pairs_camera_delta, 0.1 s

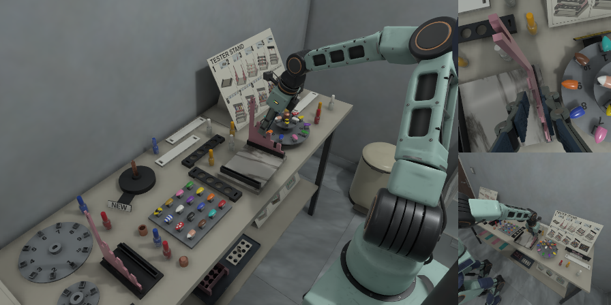R 125 -87 1143, -29 60 75, 55 -54 64, 20. Base. Camera 796, 0 -76 -65

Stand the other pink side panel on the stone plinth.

position x=+7 y=-18 z=-29 rotation rx=-0.1 ry=+0.0 rz=+0.0
